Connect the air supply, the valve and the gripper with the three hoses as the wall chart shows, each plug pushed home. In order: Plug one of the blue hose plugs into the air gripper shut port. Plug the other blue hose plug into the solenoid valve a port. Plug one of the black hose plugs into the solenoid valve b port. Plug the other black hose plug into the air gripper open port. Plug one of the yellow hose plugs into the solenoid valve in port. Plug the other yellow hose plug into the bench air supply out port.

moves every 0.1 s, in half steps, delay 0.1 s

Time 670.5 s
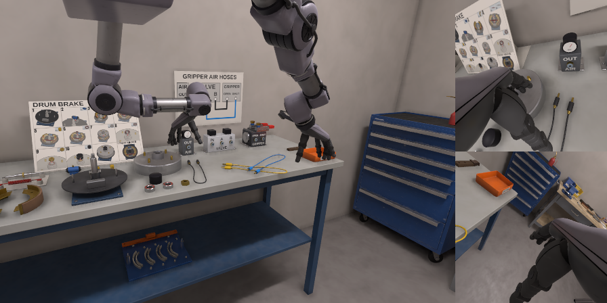C518 R577576476500600500589500546096t515488623i526605624m505606625r484606622l460602603e532479401 L461576516519598510589487456096t515512623i526395624m505394625r484394622l460398603e408525451

hold
R500494500 L500494500
R500482500e500480500 L500482500e500482500
R500464500e500462500 L500464500e500464500
R500450500e500452502 L500452500e500454500
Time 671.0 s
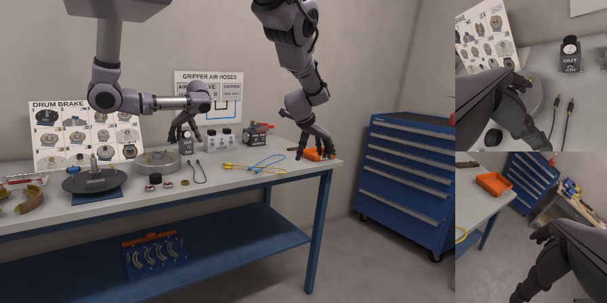C518 R577574476500600500589500546096t515488623i526605624m505606625r484606622l460602603e532477401 L461573516519598510589487456096t515512623i526395624m505394625r484394622l460398603e408524451

R500448500e500452502 L500450500e498454502
R500448500e500452502 L500448500e498454502
R498456498e500458500 L500456500e500456500
R498470498e496472496 L500472500e502462496
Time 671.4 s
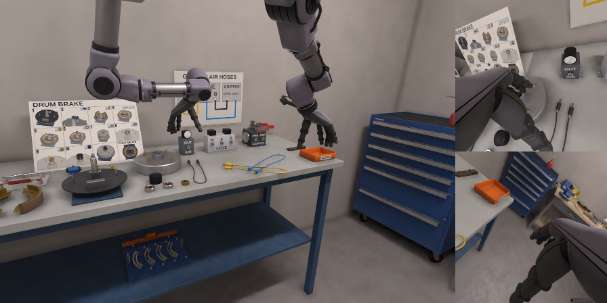C518 R577563476500600500589500546096t515488623i526605624m505606625r484606622l460602603e532466402 L461562516519598510589487456096t515512623i526395624m505394625r484394622l460398603e408514452

hold
hold
hold
hold
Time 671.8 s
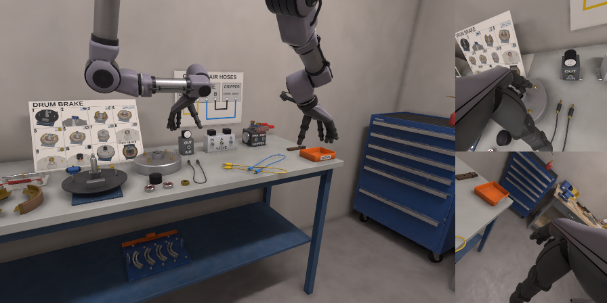C518 R577560475500600500589500546096t515488623i526605624m505606625r484606622l460602603e531463401 L460560516519598510589487456096t515512623i526395624m505394625r484394622l460398603e408509451

hold
hold
R504500500
R510504496502502496500
R518508493506506492500
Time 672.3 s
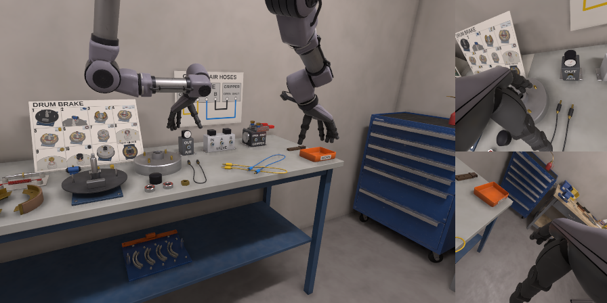C518 R578560476500600500589500546096t515488623i526605624m505606625r484606622l460602603e531463401 L461560516519598510589487456096t515512623i526395624m505394625r484394622l460398603e408509451

R526510491508508490500
R535514487510510488500
R541518482513510484500
R545518476515512481500
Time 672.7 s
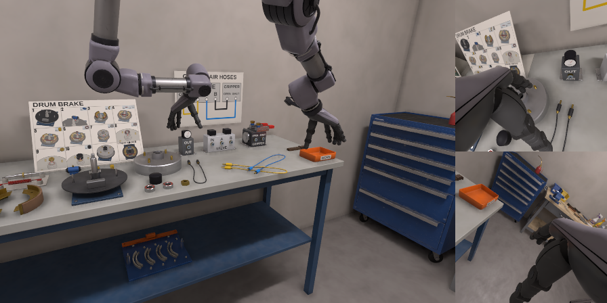C518 R584563473508599507591490540096t515488623i526605624m505606625r484606622l460602603e531468399 L461560516519598510589487456096t515512623i526395624m505394625r484394622l460398603e408509451

R549516472519512479500
R553516464519512477500
R556516452521510475500
R550516444521508475500
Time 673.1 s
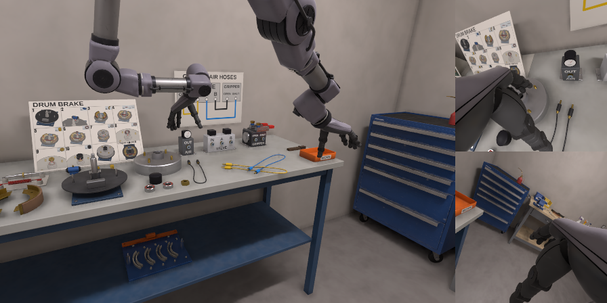C518 R596566467525595519591470530096t515488623i526605624m505606625r484606622l460602603e528477394 L461560516519598510589487456096t515512623i526395624m505394625r484394622l460398603e408509451

R545510438521506475500
R543504430523504473500
R533502419521500475500
R524496413519498479500
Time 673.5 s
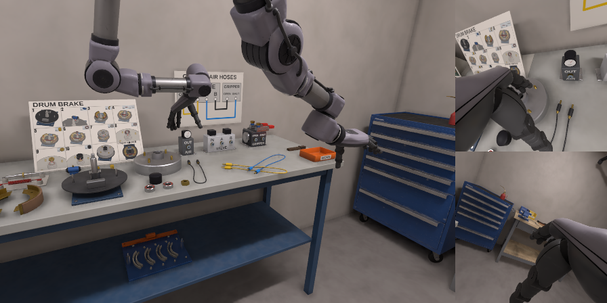C518 R607568451544583534583448520096t515488623i526605624m505606625r484606622l460602603e518494381 L461560516519598509589487456096t515512623i526395624m505394625r484394622l460398603e408509451

R510492406515494481500
R494494398513490484500e429558431
R474496393508486490500e421552429
R456494388502486496500e411546422
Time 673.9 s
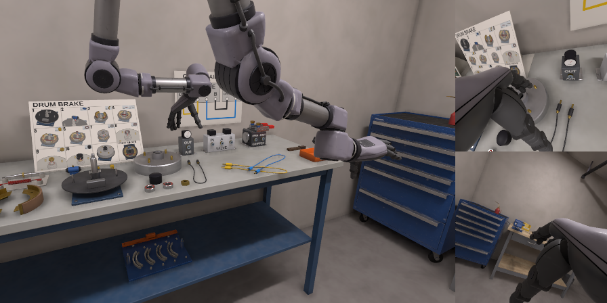C518 R607567433549575543576439520096t515488623i526605624m505606625r484606622l460602603e508504370 L461560516519598509589487456096t515512623i526395624m505394625r484394622l460398603e408509451

R447492386496488502500e409538418
R437490379492490506500
R433484381488494510500
R433478381486498511500
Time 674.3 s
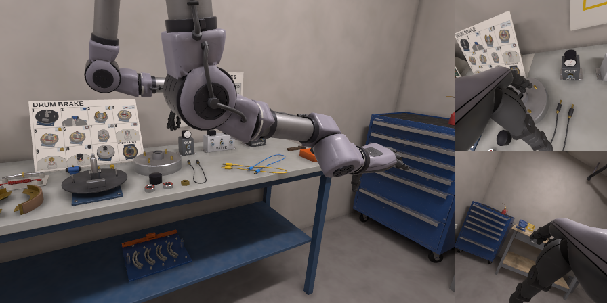C518 R595565408543579544576442529096t515488623i526605624m505606625r484606622l460602603e489512353 L460560516519598509589487456096t515512623i526395624m505394625r484394622l460398603e408509451

R435470383484502511500
R435462383482508511500
R436454389482514511500
R442446398484516509500
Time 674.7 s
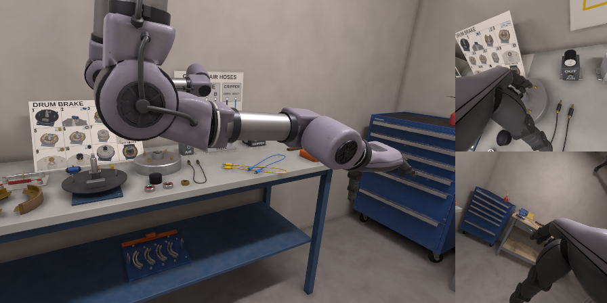C518 R580558383537587532582453533096t515488623i526605624m505606625r484606622l460602603e470512336 L460560516519598509589487456096t515512623i526395624m505394625r484394622l460398603e408509451

R446438404484518505500
R450434412486520503500
R457434424488520500500
R463432430488520498500
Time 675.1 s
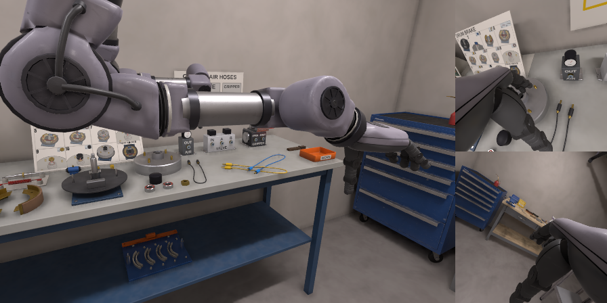C518 R569545363537591518588460526096t515488623i526605624m505606625r484606622l460602603e456507322 L460560516519598509589487456096t515512623i526395624m505394625r484394622l460398603e408509451

R466438443490520498500
R472444455494518496500
R477450463496514496500
R483460471496510496500
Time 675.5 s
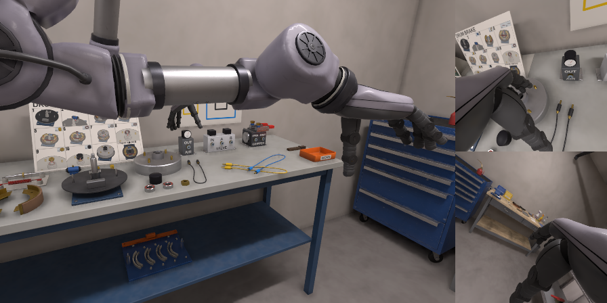C518 R562532350541591507590459516096t515488623i526605624m505606625r484606622l460602603e447501314 L460560516519598509589487456096t515512623i526395624m505394625r484394622l460398603e408509451

R489474482498508498500
R494484490
R498494496
hold
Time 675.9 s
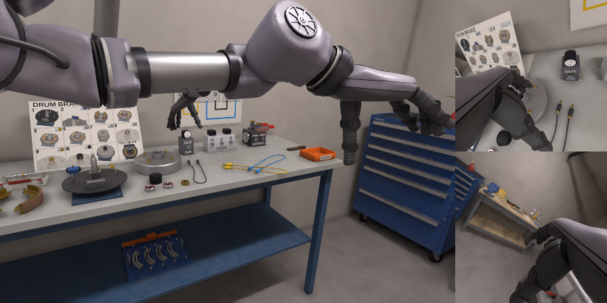C518 R560526346542591504590458512096t515488623i526605624m505606625r484606622l460602603e444498310 L460560516519598510589487456096t515512623i526395624m505394625r484394622l460398603e408509451

hold
hold
hold
B500499502
B501498506
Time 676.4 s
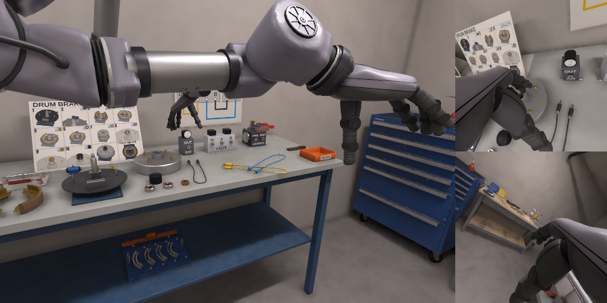C518 R560527347542591504590458513096t515488623i526605624m505606625r484606622l460602603e444498310 L460560516519598510589487456096t515512623i526395624m505394625r484394622l460398603e408509451

B501497511
B502495515
B502493520
B503492525
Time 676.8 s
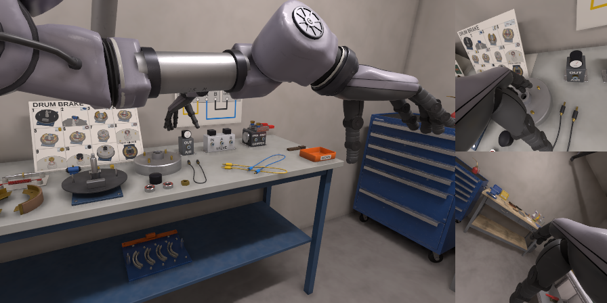C518 R563527349542591505589458516096t515488623i526605624m505606625r484606622l460602603e447498309 L457560515519598510590487459096t515512623i526395624m505394625r484394622l460398603e407509449

B503491528
B504490532
B504488537
B505487541
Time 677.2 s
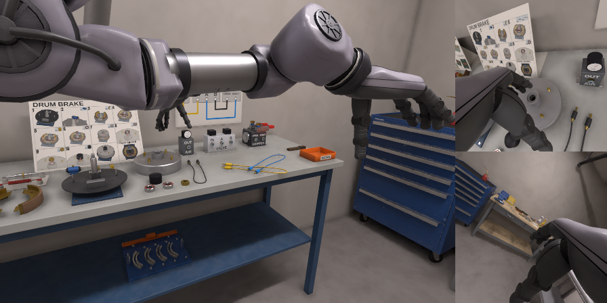C518 R569527357541591509587458524096t515488623i526605624m505606625r484606622l460602603e456498307 L448560512518598512594487467096t515512623i526395624m505394625r484394622l460398603e405509443

B505486545
B506484549
B506483552
B507482557
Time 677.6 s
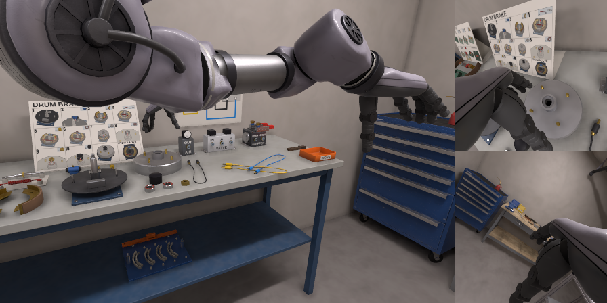C518 R576527369540591515583458536096t515488623i526605624m505606625r484606622l460602603e471498304 L435560507516598514597487481096t515512623i526395624m505394625r484394622l460398603e402509432

B507482559
B507481562
B508479565
B509478569
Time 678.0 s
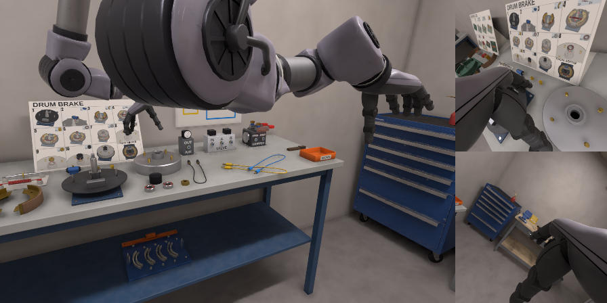C518 R584527389536591522574458552096t515488623i526605624m505606625r484606622l460602603e497498304 L418560495513598517599487501096t515512623i526395624m505394625r484394622l460398603e401509413

B509477572
B509476575
R500500498 B510476576
B510475579
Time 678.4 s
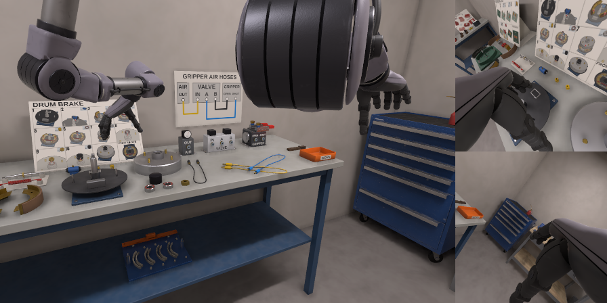C518 R588527409531591529563458565096t515488623i526605624m505606625r484606622l460602603e515498308 L405560481509598519597487520096t515512623i526395624m505394625r484394622l460398603e403509400

B510474582
B511474584
B511474583
B511473585
